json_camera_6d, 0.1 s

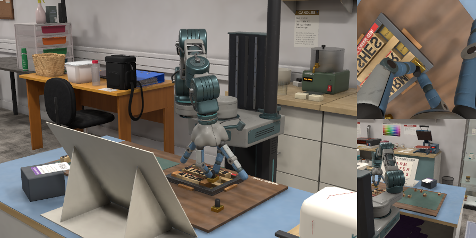R 103 157 1463, 10 94 33, -67 31 -67, 12, tips 0 -15 158, 119 0 143, 0 16 158, -116 0 145. Base. Camera 585, -1 -97 -24
{"arm": {"position": [0.103, 0.157, 1.463], "rotation": [0.735, 0.150, -0.661, -0.670, 0.310, -0.675], "gripper": 0.012, "thumb": [0.000, -0.015, 0.158], "index": [0.119, 0.000, 0.143], "middle": [0.000, 0.016, 0.158], "ring": [-0.116, 0.000, 0.145]}, "base": [0.000, 0.000, 0.000]}

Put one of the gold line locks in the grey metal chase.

{"arm": {"position": [0.103, 0.157, 1.463], "rotation": [0.735, 0.150, -0.661, -0.670, 0.310, -0.674], "gripper": 0.000, "thumb": [0.000, -0.013, 0.157], "index": [0.119, 0.000, 0.143], "middle": [0.000, 0.012, 0.156], "ring": [-0.116, 0.000, 0.145]}, "base": [0.000, 0.000, 0.000]}
